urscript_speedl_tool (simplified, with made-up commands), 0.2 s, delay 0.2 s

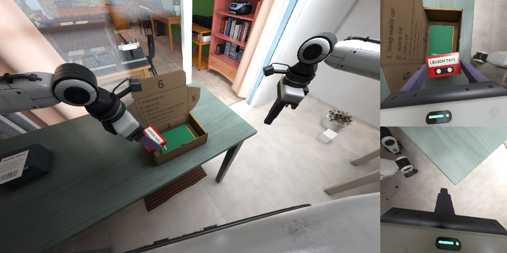R 314 367 354, 0 100 0, 39 0 92, 0. L -146 370 271, 25 94 22, 67 0 -75, 103. Base. Head -12 49. Camera 1298, 0 75 66, 100 0 0

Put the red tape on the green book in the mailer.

right: speedl(in_tool([0.000, 0.000, 0.000, 0.00, 0.00, 0.00]), a=5)
right: rq_move(255)
left: speedl(in_tool([0.188, -0.030, 0.117, -0.17, -0.03, 0.49]), a=5)
left: rq_move(72)
set_base([0.000, 0.000, 0.00])
set_head([0.00, 0.00])
